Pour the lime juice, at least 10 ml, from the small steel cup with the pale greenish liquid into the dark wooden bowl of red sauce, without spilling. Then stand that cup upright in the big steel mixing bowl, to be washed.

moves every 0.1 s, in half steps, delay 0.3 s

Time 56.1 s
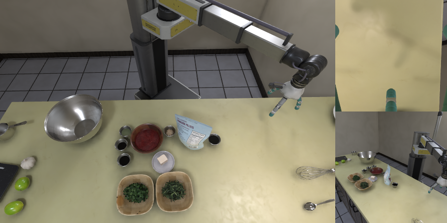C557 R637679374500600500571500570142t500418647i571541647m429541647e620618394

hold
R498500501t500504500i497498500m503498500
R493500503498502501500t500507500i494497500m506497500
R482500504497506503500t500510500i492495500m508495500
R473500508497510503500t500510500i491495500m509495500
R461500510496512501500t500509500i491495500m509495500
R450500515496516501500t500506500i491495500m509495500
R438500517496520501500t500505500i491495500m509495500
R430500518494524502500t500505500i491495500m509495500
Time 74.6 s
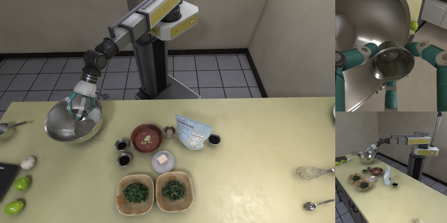C557 R397659351463563432451424457044t500471646i526514646m473515646e434620416

R468544506534498487500
R477540502530500484500
R487536500530500482500
R496532500527500481500
R497526497525500482500
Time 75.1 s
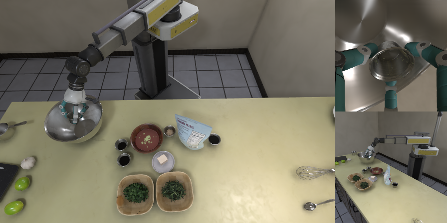C557 R386671354471584454450445433044t500471646i526514646m473515646e419620405

R499522496524500485500
R499516498521500488500
R499512498515500490500
R500508500512500493500
R500504500509500495500
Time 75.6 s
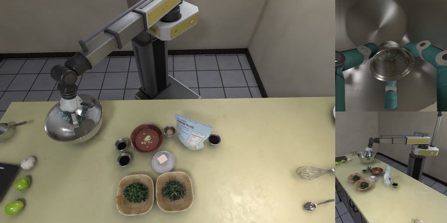C557 R385679354484595475444470423044t500471646i526514646m473515646e409620392

R502502499507500495500i494497498m509492497
R500500500
hold
hold
hold
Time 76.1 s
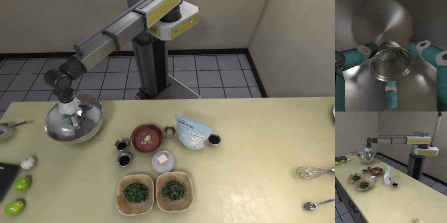C557 R385680354490598483442480421044t500471646i526514646m473515646e406620386

hold
R500504500
R500518500e502518499
R500534500e502534499
R500546500e502544499
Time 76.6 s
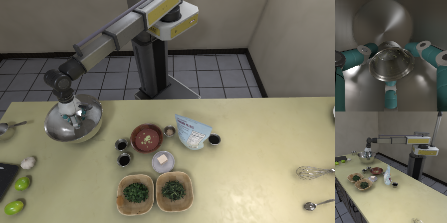C557 R385680354490598483442480421044t500471646i526515646m473515646e405620386

R500548500e502546499
R500540500e503540501
R500522500e503522501
hold
hold
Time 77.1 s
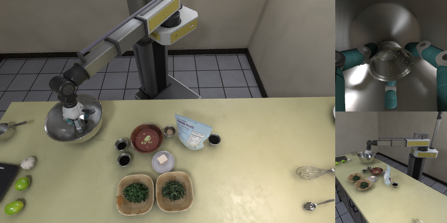C557 R385690354490598483442480421044t500471646i526515646m473515646e405628386

hold
hold
Rt500506498i496497499m506495498
Rt500501500i499499500m501499500
Rt500499500i501500500m499500500
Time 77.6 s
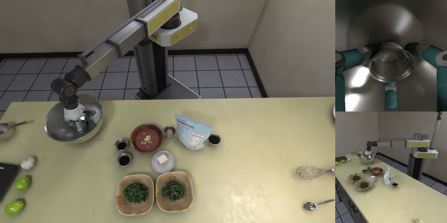C557 R385691354490598483442480421043t500472646i525515646m473515646e405631386

Ri501500500
Rt500499500i501501500m499500500
Rt500499500i501501500
Rt500496500i503502500m497502500
Rt500491500i507504500m494504500
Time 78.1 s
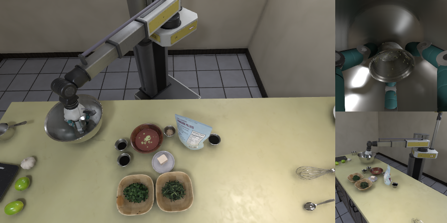C557 R385691354490598483442480421046t500470646i527515646m471516646e405631386

Rt500489500i509505500m491506500
Rt500490500i508505500m492505500
Rm496503500
Ri503502500
hold
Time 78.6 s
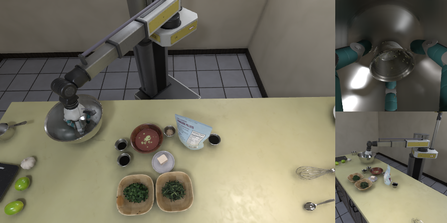C557 R385691354490598483442480421064t500460646i534520646m464520646e405631386

hold
R500498500
R500490500e503492501
R500478500e503478501
R500464500e503464501
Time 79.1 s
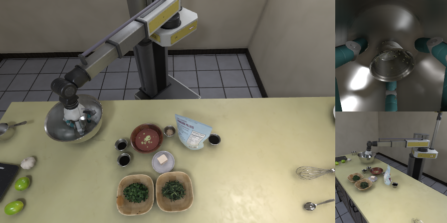C557 R385691354490598483442480421072t500456646i538522646m462522646e405631386

R500450500e503458503
R500440500e504454505
R500440500e504454505
R500440500e503454503
R500440500e503454503
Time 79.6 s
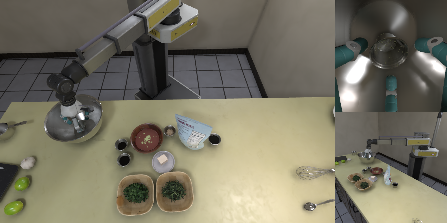C557 R385684354489598483442480421072t500456646i538522646m462522646e405625386

R500440500e503454503
R500440500e503454501
R500442500e503454501
R500442500e503454501
R500442500e503454501
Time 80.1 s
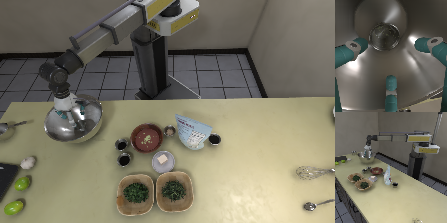C557 R385671354489598482442479421072t500456646i538522646m462522646e406612386

R500446500e502454499
R500456500e499456498
R500474500e499474498
hold
hold
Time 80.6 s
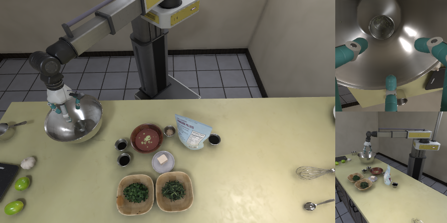C557 R385658354489598483442480421072t500456646i538522646m462522646e406599386

hold
hold
hold
hold
hold
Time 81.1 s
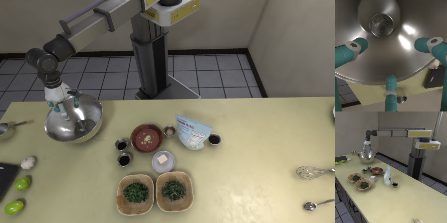C557 R385657354490598483442480421072t500456646i538522646m462522646e405596386

hold
hold
hold
hold
hold
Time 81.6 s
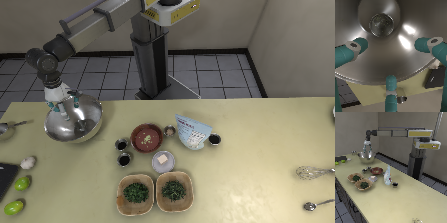C557 R385657354490598483442480421072t500456646i538522646m462522646e405596386

hold
hold
hold
hold
hold
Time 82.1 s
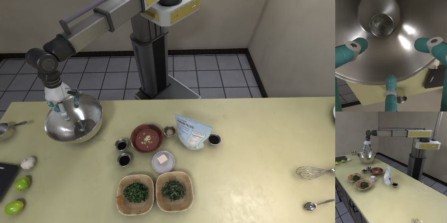C557 R385656354490598483442480421072t500456646i538522646m462522646e405596386

done
